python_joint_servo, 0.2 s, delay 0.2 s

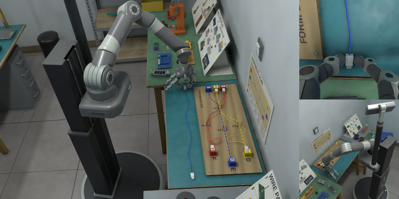R joints -80 63 -38 98 -110 -47 12, 412 427 824, 1 0 -100, -99 -17 -1, 15, tips 0 -19 176, 30 121 160, 0 19 178, -30 122 159. Torso joints 855. Base. Camera 622 -1048 2130, -22 70 -68, 97 20 -11
arm.servo_j([-1.394, 1.106, -0.667, 1.718, -1.918, -0.813, 0.211])
arm.gripper.move(0.015)
arm.move_thumb(0.000, -0.019, 0.176)
arm.move_index(0.030, 0.121, 0.160)
arm.move_middle(0.000, 0.019, 0.178)
arm.move_ring(-0.030, 0.122, 0.159)
torso.move(0.855)
base.move(0.000, 0.000, 0.000)

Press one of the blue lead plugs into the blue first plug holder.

arm.servo_j([-1.401, 1.069, -0.695, 1.726, -1.942, -0.848, 0.237])
arm.gripper.move(0.000)
arm.move_thumb(0.000, -0.011, 0.173)
arm.move_middle(0.000, 0.004, 0.173)
arm.move_ring(-0.030, 0.121, 0.160)
